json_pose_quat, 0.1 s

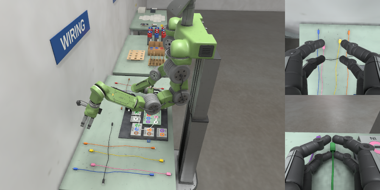R 125 -372 826, -95 -6 -30, -6 100 1, 1, tips 18 -9 144, 18 8 142, -18 9 143, -18 -8 143. L 567 334 1123, 41 0 -91, 0 -100 -1, 29, tips 18 23 147, 18 -23 147, -18 -23 147, -18 23 147. Base. Camera 186 1134 1925, 7 -80 -59, -100 -8 0
{"right": {"position": [0.125, -0.372, 0.826], "rotation": [0.590, 0.026, -0.807, 0.016], "gripper": 0.001, "thumb": [0.018, -0.009, 0.144], "index": [0.018, 0.008, 0.142], "middle": [-0.018, 0.009, 0.143], "ring": [-0.018, -0.008, 0.143]}, "left": {"position": [0.567, 0.334, 1.123], "rotation": [0.003, -0.978, 0.001, -0.209], "gripper": 0.029, "thumb": [0.018, 0.023, 0.147], "index": [0.018, -0.023, 0.147], "middle": [-0.018, -0.023, 0.147], "ring": [-0.018, 0.023, 0.147]}, "base": [0.000, 0.000, 0.000]}

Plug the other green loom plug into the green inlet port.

{"right": {"position": [0.125, -0.371, 0.825], "rotation": [0.588, 0.026, -0.808, 0.017], "gripper": 0.007, "thumb": [0.018, -0.016, 0.147], "index": [0.018, 0.016, 0.146], "middle": [-0.018, 0.017, 0.147], "ring": [-0.018, -0.017, 0.147]}, "left": {"position": [0.567, 0.335, 1.123], "index": [0.018, -0.022, 0.147]}}
